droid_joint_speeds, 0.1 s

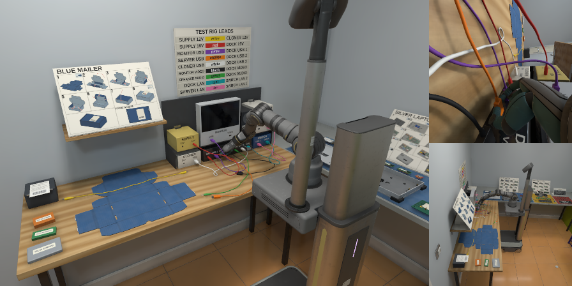R joints -14 69 -33 74 -78 -60 11, 635 45 21, 57 1 -82, -2 100 0, 6, tips 15 27 90, 16 51 91, 5 39 52. Torso joints 580. Base. Camera -639 832 753, 80 -45 -40, -50 -87 -1

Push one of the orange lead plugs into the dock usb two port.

[0.00, 0.00, 0.00, 0.00, 0.00, 0.00, 0.00, 1.00, -0.006, 0.017, -0.019, -0.003, -0.021, -0.012, 0.000, -0.010, 0.011, 0.000, 0.000, 0.000, 0.00]
